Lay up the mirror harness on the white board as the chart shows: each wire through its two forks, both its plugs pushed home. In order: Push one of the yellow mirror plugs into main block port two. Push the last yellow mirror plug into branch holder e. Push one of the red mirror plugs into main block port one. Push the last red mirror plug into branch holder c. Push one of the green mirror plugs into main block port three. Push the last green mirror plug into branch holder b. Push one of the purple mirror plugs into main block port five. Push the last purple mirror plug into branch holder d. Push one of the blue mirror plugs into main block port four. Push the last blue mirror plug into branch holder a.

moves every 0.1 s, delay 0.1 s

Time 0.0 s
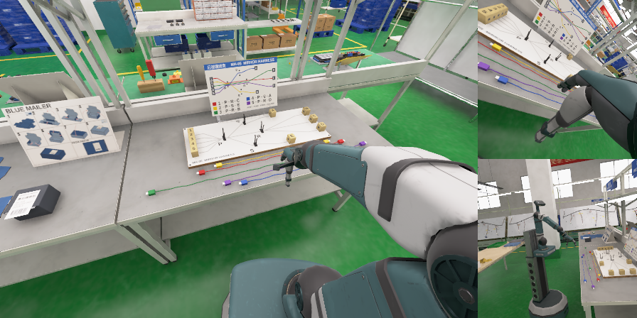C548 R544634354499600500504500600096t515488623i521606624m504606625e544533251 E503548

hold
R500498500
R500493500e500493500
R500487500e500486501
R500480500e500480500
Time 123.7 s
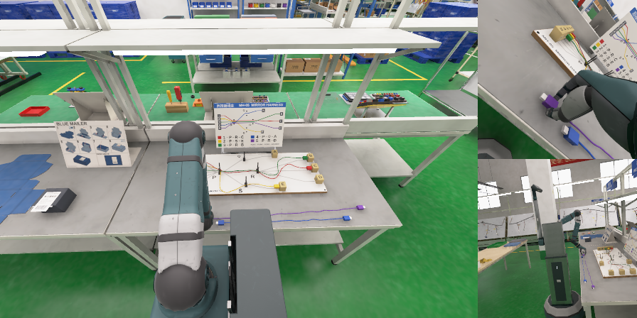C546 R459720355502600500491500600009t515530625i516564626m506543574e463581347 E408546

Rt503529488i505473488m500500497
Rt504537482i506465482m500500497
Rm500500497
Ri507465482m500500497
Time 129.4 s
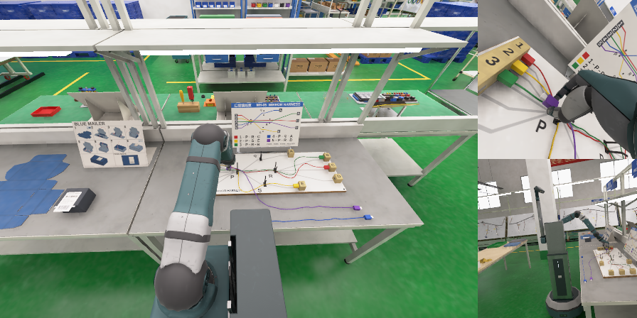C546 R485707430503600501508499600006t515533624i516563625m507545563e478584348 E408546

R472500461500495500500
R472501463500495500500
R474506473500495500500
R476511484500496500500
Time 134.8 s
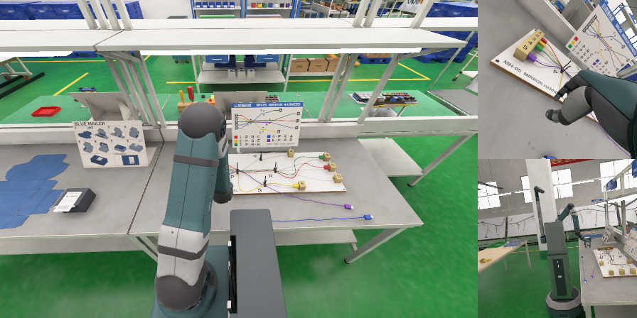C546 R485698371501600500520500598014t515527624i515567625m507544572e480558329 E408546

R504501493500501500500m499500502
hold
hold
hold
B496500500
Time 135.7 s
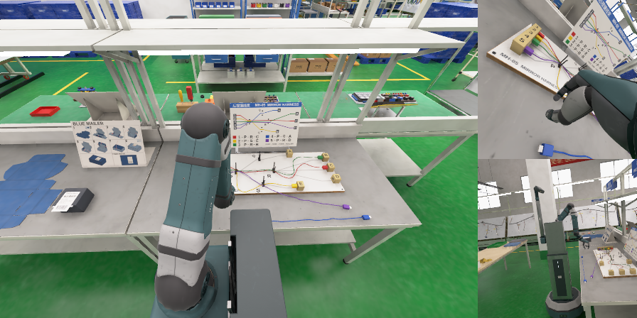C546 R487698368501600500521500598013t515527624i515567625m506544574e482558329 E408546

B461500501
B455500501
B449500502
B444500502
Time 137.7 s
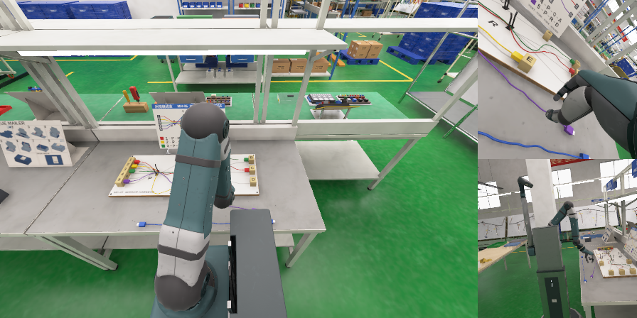C546 R486698368501600500521500598013t515527624i515567625m506544574e481558329 E408546

B458500501
B465500501
B471500501
B479500501
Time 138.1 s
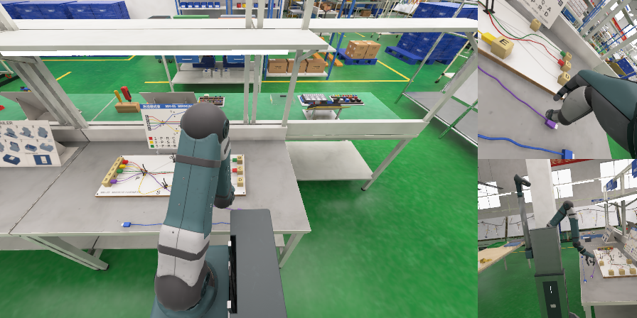C546 R486698368501600500521500598013t515527624i515567625m506544574e481558329 E408546

B486500500
hold
hold
hold
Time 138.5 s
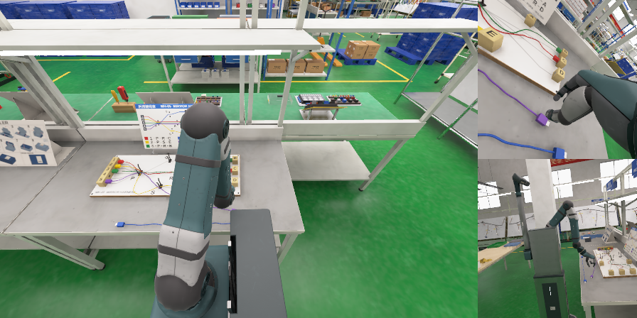C546 R486698368501600500521500598013t515527624i515567625m506544574e481558329 E408546

hold
hold
R504510499500500499500t501496500i500503500
R508522498
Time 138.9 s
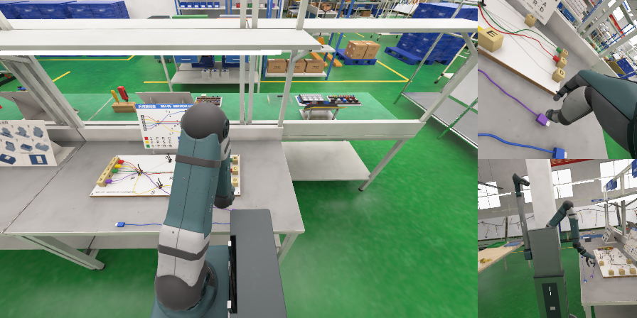C546 R487698368501600500521500598013t515527624i515567625m506544574e481558329 E408546

R512531497499501498500
R513534497
R509532497500501499500
R504528498
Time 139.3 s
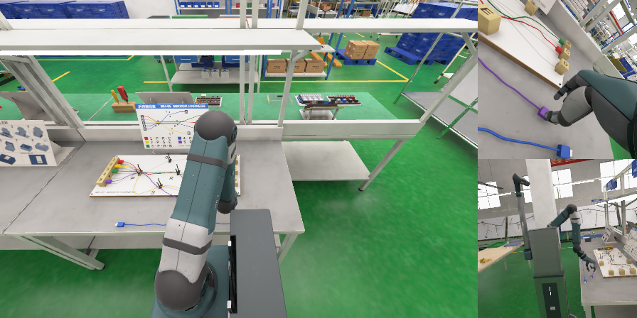C546 R491709367503600499522500597019t515523624i516570625m506544575e486568337 E408546

R502522499
R501516500
R501508499
hold
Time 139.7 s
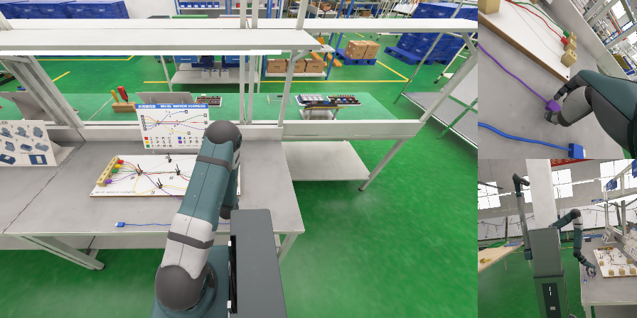C546 R492719366504600499523500597019t515523624i516570625m506544575e489578343 E408546

R500500500
hold
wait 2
Rt500505500i500495500
hold
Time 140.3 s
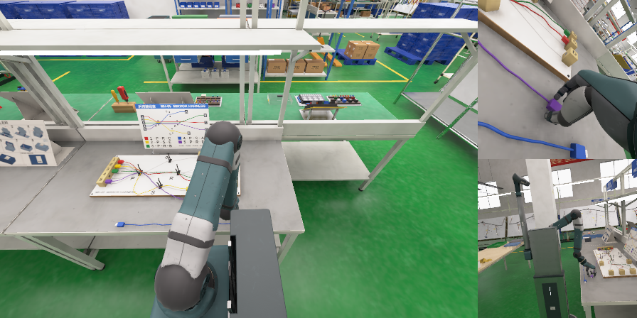C546 R492720366504600499523500597019t515523624i516570625m506544575e489579344 E408546

Ri500495500
Rt500504500i500495500
Ri500495500
Rt500503500i500497500
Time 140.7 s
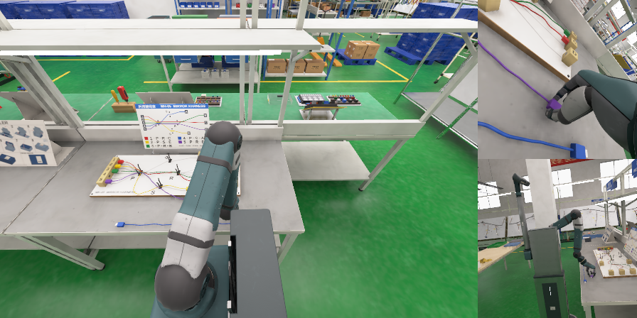C546 R492720366504600499523500597010t516529624i516564626m506544575e489579344 E408546

Rt501512497i502487496m500500498
Rt502525490i504474488m500500497
Rt504535483i507465480m500500497
Ri504466481m501500497
Rt507535484i502466482m501500497
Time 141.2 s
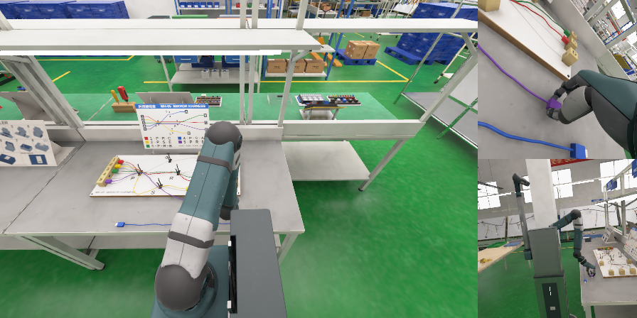C546 R492720366504600499523500597006t513531623i520560625m506544572e489579344 E408546

Rm500500497
Ri506467482m500500497
hold
Rt508536483m500500497
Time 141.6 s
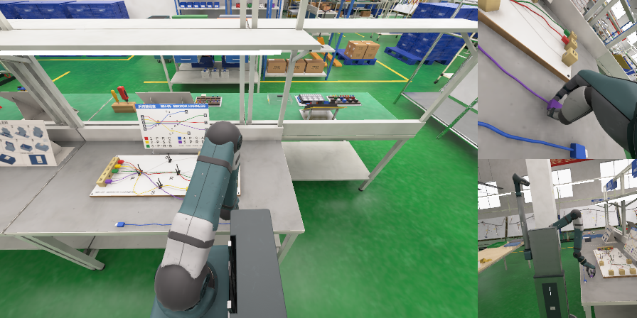C546 R492720366504600499523500597007t513531624i516560625m506544568e489579344 E408546

R498493500500499500500
R494482501500498500500m500500497
R487471505500497500500
R479466510500495501500
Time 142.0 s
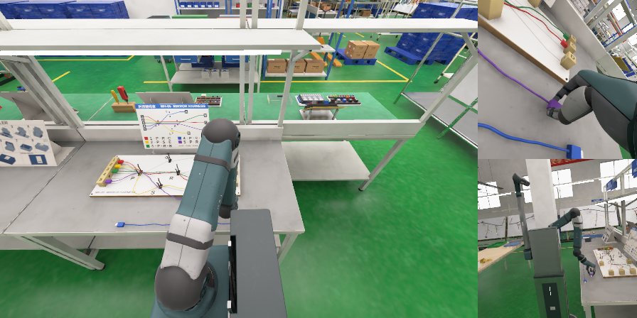C546 R490715367504600499521500598007t515531624i516561625m507544564e488576342 E408546

R473466516500493501500m500501499
R471469519500493502500
R472473520500494502500
R476477517500495502500
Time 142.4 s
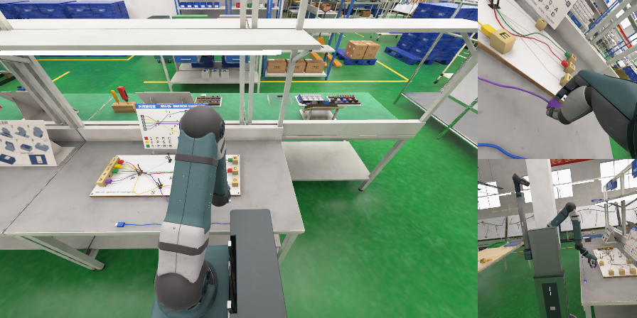C546 R480701373502600500512500599007t515531624i516561625m507545563e479562334 E408546

R483484511500497501500
R491493505
hold
R498500501500500500500
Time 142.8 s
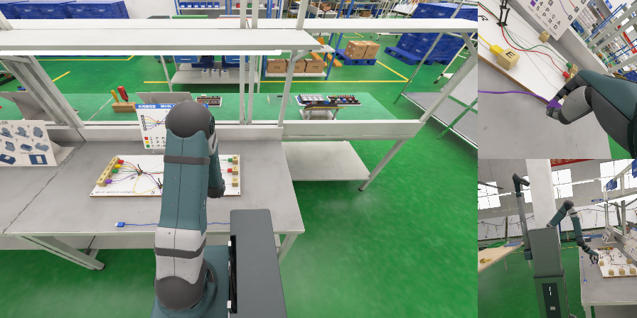C546 R474696377501600500508500600007t515531624i516561625m507545563e474557330 E408546

hold
B496500499
B485500497
B475500494
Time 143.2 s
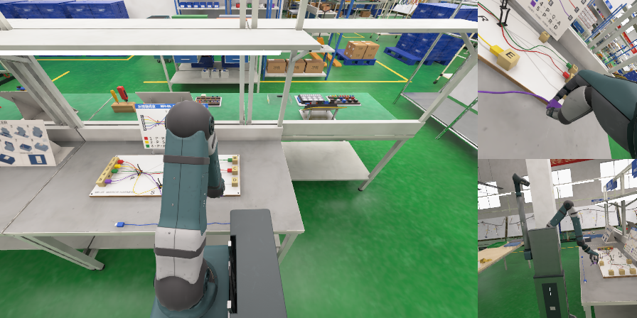C546 R474696377501600500508500600007t515531624i516561625m507545563e474557330 E408546

R503500500 B474500494
B485500496
hold
hold
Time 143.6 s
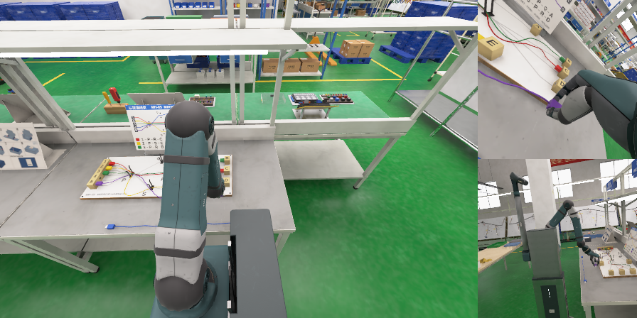C546 R473696377500600500508500600007t515531624i516561625m507545563e472557330 E408546

hold
hold
hold
hold
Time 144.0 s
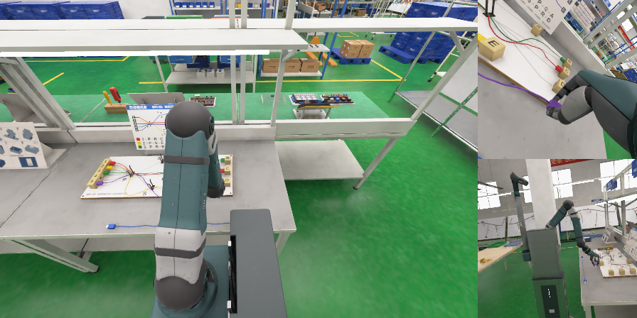C546 R474696377501600500508500600007t515531624i516561625m507545563e473557330 E408546

hold
hold
hold
hold
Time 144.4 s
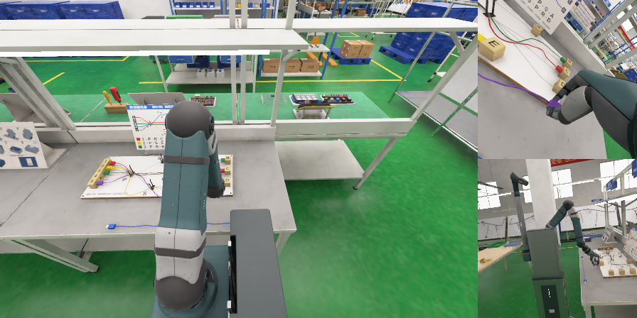C546 R474696377501600500508500600007t515531624i516561625m507545563e473557330 E408546

R496486500500499500500
R491470500500498500500
R487457499500496500500
R484450499500496500500
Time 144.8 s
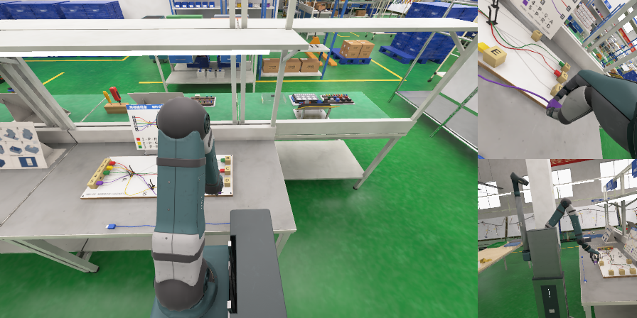C546 R472688377501600500506500600007t515531624i516561625m507545563e472553324 E408546

R483447500500496500500t507536483i506467483
R483446500500496500500
R482446500499495500500
R482446500499495500500
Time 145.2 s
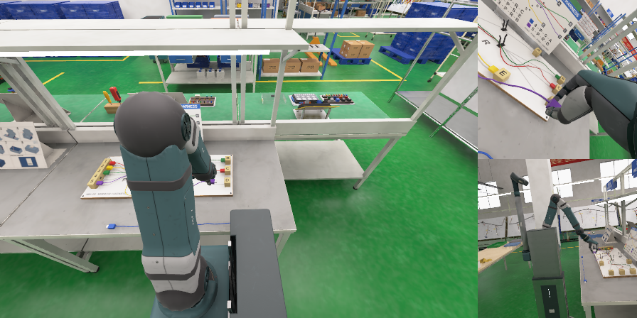C546 R465666377501600501500499600007t518531624i516561625m507545563e469540303 E408546

R482446500500496500500
R482445500500496500500
R482446500499496500500
R482447501499496500500
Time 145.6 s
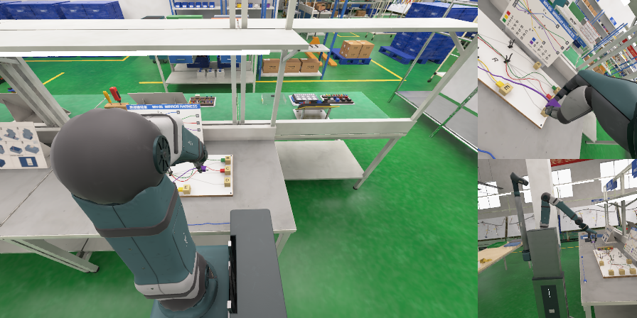C546 R458643377501600500493500600007t519531624i516561625m507545563e468535283 E408546

R484448506500496500500
R487450513500497500500t502535483i507466482
R493461526
R500473539500502500500
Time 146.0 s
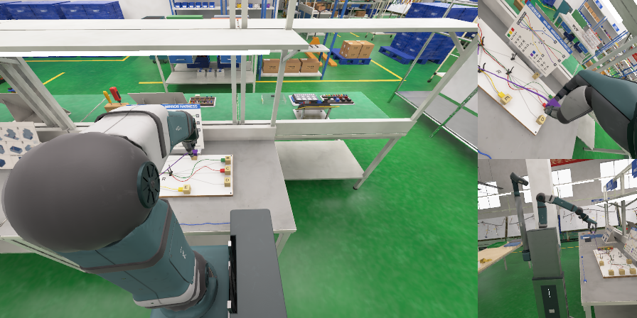C546 R453622381501600500488500599007t520531624i515561625m507545563e468534272 E408546

R507487549500503500500
R511496554500504500500t500535484
R512501555500504500500
R511502555501503500500
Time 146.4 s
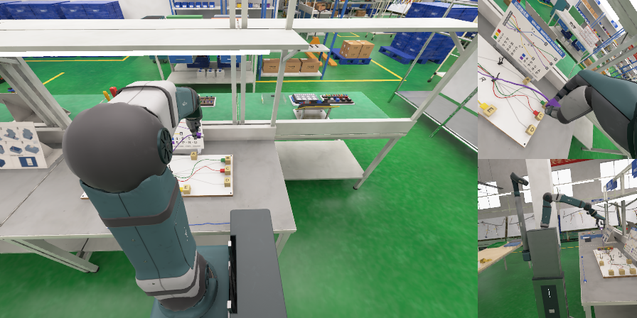C546 R456617401501600499492501600007t519531624i515561625m507545563e467535286 E408546

R509504556501502500500
R508508555501502500500
R511518546501503500500
R516530534501503500500
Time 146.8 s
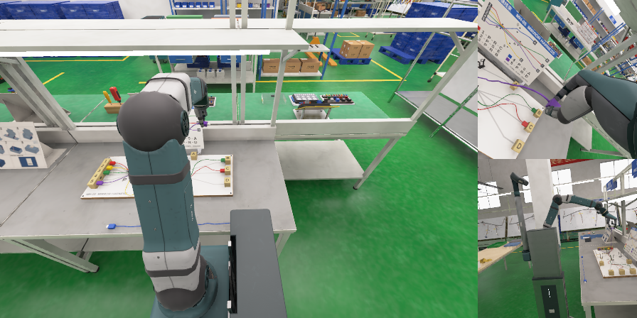C546 R459619423501600499496501600007t518531624i515561625m507545563e467542308 E408546

R521540519502504500500
R524548508502504500500
R522552499501504500500t500535484
R518554493
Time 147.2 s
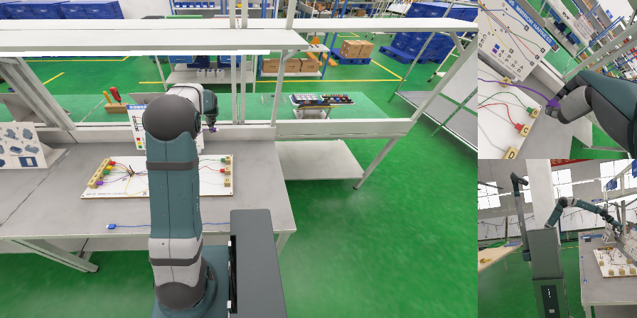C546 R468636431501600500501500600007t518531624i515561625m507545563e469549320 E408546

R511554488501501499500
R505553484
R500553480500499499500
R497552479500498499500
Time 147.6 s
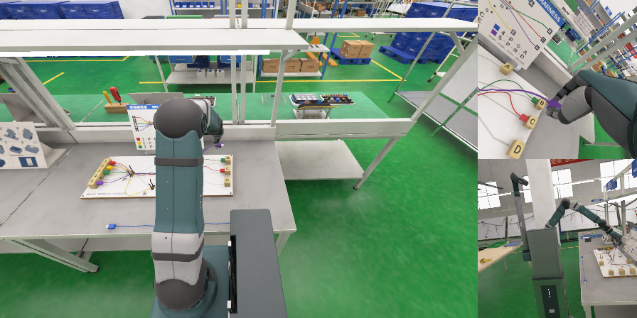C546 R471659426501600500503500600007t515531624i515561625m507545563e470553325 E408546

R495552479
R495552478501498499500
R495552478
R495552479500498499500
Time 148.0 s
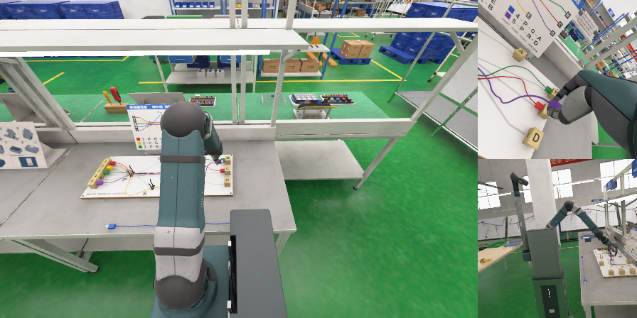C546 R470681417503600501500499600007t514531624i515561625m507545563e470559331 E408546

R496551481500498499500
R497548484
R498543489
R499536495
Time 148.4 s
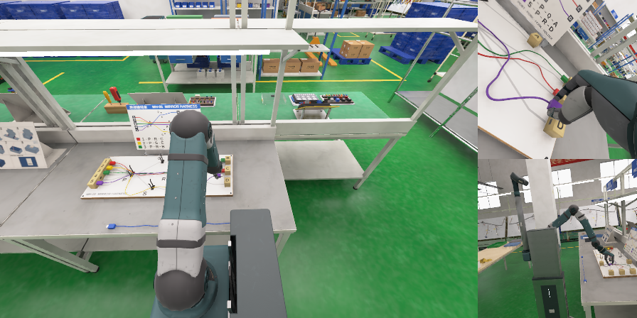C546 R468701409504600501498499600007t513531624i515561625m507545563e470569340 E408546

R502526499
R504518499
R503509499
Rt506535484
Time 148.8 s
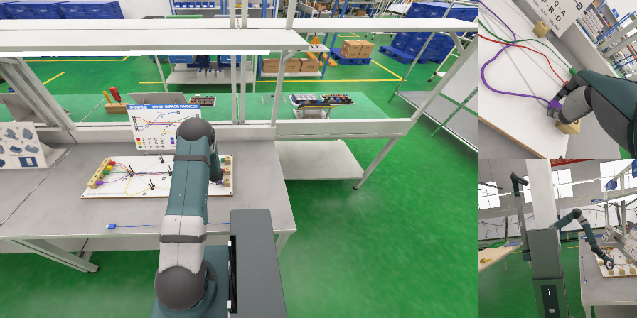C546 R469712408504600501498499600007t513531624i515561625m507545563e470577345 E408546

hold
hold
R501499500500501501500
R501499499500503502500
R501499499500503502500
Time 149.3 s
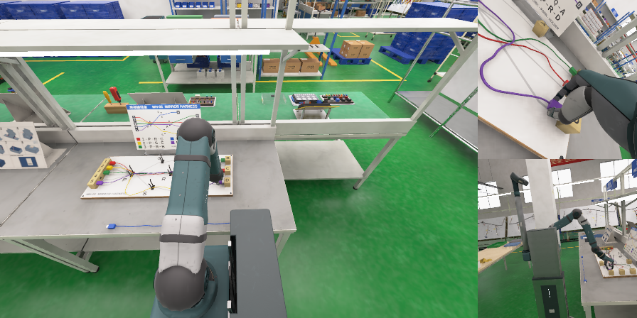C546 R469712408503600501499499600007t513531624i515561625m507545563e470578346 E408546

R501499499500503502500
R502499499
R504500500t507535483
R505500500500501500500
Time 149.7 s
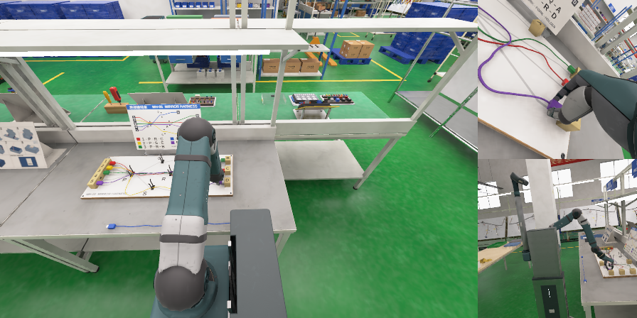C546 R470711408501600501503499600007t514531624i515561625m507545563e471577346 E408546

R505500500
R504500500500501500500
hold
hold
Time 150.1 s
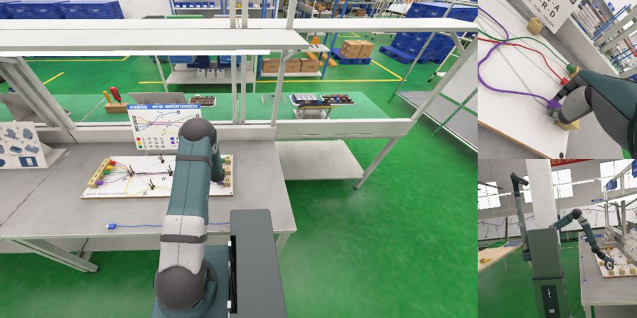C546 R471712408501600501504499600007t515531624i515561625m507545563e472578346 E408546

R504500498500501500500
R507500498
R509501497500502500500
R510501496500502500500
R511502495500502500500
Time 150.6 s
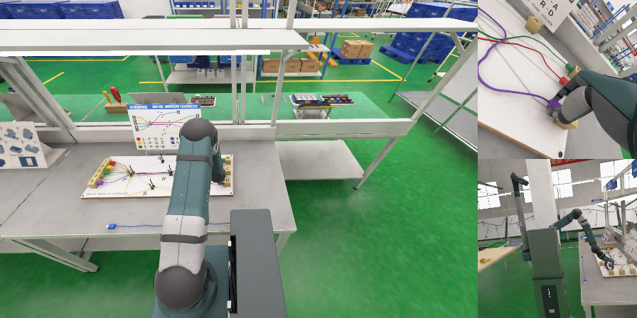C546 R472712408501600501505499600007t516531623i516561625m507545563e473578345 E408546

R513502494500502500500
R513502494499502500500
R512502494499502500500t503533485i507464481
hold
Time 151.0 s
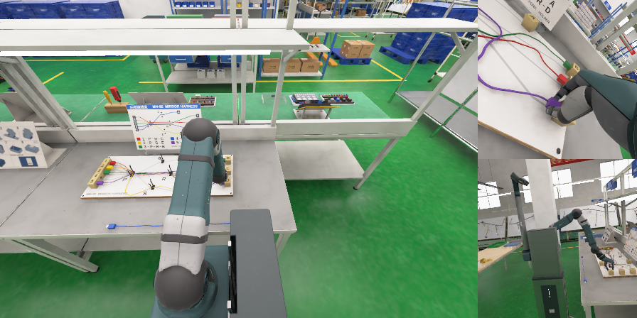C546 R475712407501600502507498600007t518532623i516563626m507545563e474578345 E408546

hold
hold
R502500498499500500500t499517494i502480493
R497498501499499500500t499500500i500499500
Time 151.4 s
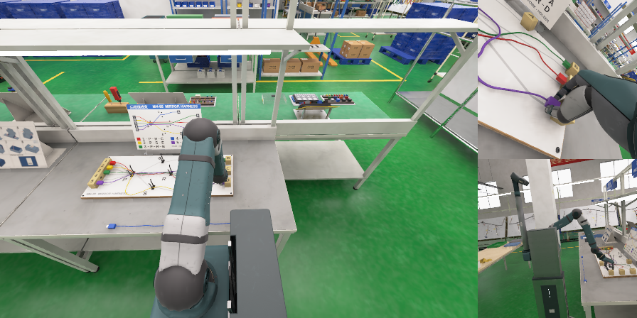C546 R476712407501600502507498600006t520533623i516563626m507545563e475578345 E408546

R497498501t500498500i500502500
Rt501497500i501504500
R499499501500500500500t501498499
R499498501
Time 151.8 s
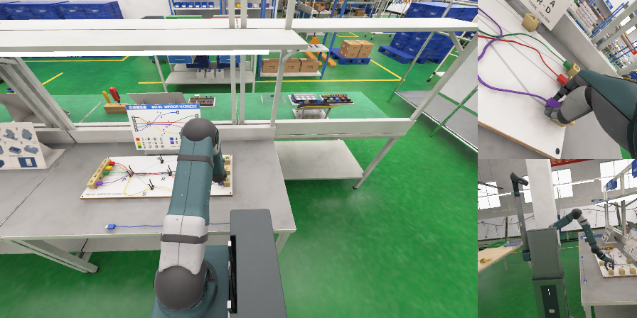C546 R473712408501600501506499600011t519529624i516565626m507545563e473578345 E408546

R499488500
R499476499
R497465494499500500500m500500501
R493462486499499500500t498499501m500499505
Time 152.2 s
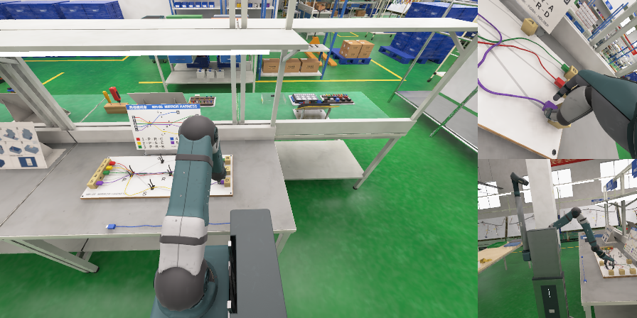C546 R473707408501600501506499600014t520528623i516567626m507545563e473574343 E408546

R486472473499497500500t497499501m500500506
R480486461499496500500t496499501i499499500m500500506
R480497451499496500500m500499505
R484501446500497500500m500499504
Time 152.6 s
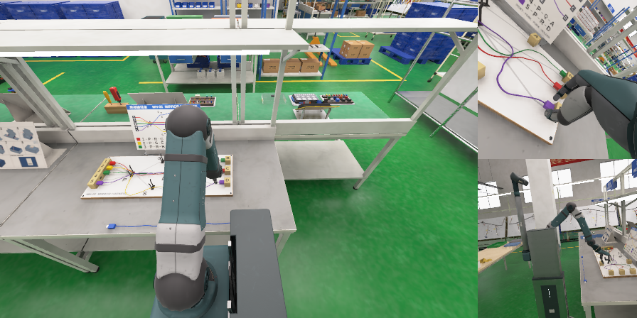C546 R468695398501600500502500600014t517527624i516567626m507545569e470562334 E408546

R490503443500498500500m500499503
R493504444499498500500
R495504451
R496504459498499500500
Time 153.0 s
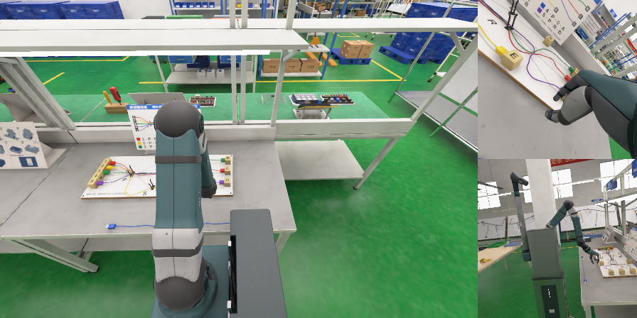C546 R463696375501600501498499600014t515527624i515567626m507543573e468557329 E408546

R497503469493499500500
R498502476488499500500
R498502477485500500500
R498502476484499500500
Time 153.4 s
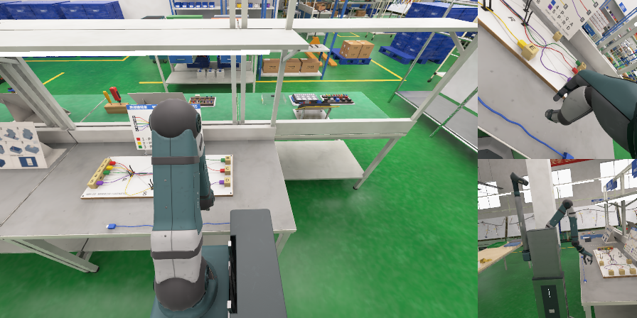C546 R462697360501600492497508600013t515527624i515567626m507543574e467555327 E408546

R498502478485499500500
R498501481488499500500
R499500489493500500500
hold
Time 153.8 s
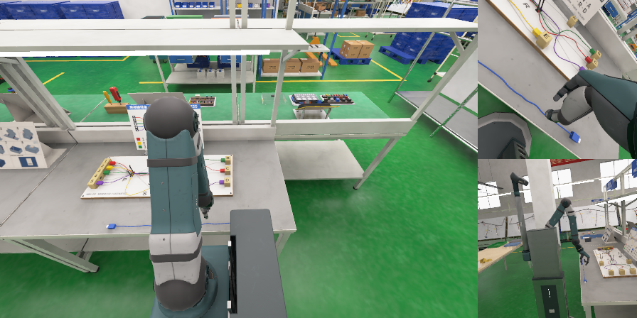C546 R462698350501596472496528596013t515527624i515567626m507543574e466552324 E408546

hold
hold
B502500500
B508500500
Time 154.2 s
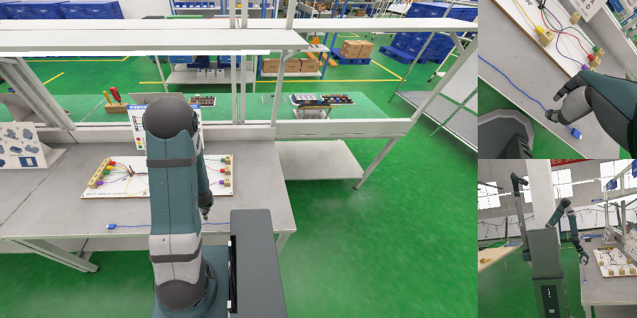C546 R461698349501595470496530595013t515527624i515567626m507543574e466552324 E408546

B516500500
B526500501
B534500501
B542500501
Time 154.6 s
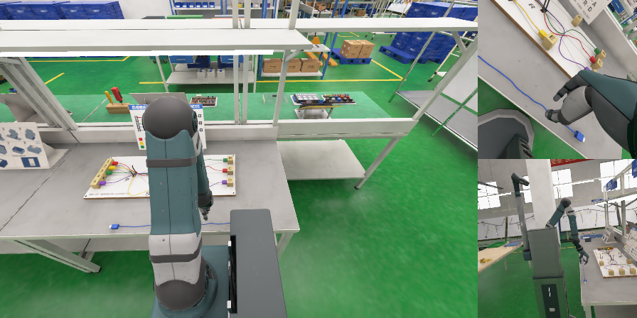C546 R461698349501595470496530595013t515527624i515567626m507543574e466552324 E408546

B549500501
B556500501
B561500501
B566500501
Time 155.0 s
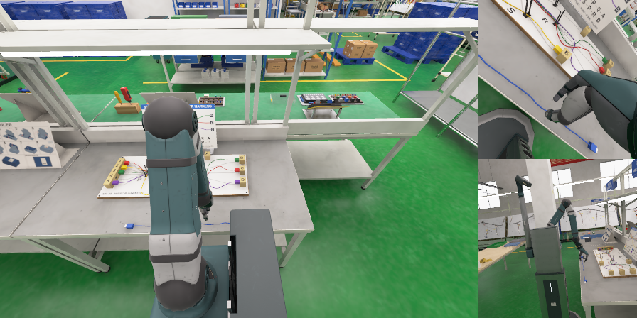C546 R461698349501595470496530595013t515527624i515567626m507543574e466552324 E408546

B570500500
B572500500
B573500500
B574500501
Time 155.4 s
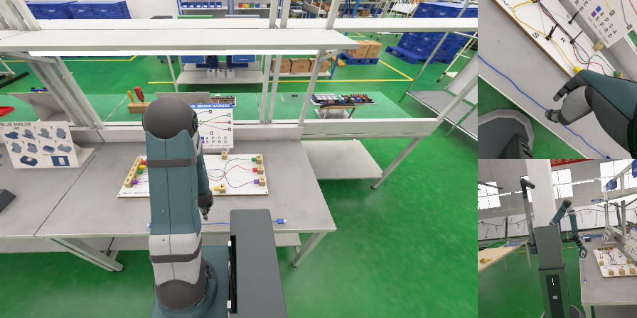C546 R462698349501595470496530595013t515527624i515567626m507543574e466552324 E408546

B572500501
B570500501
B566500500
B562500500
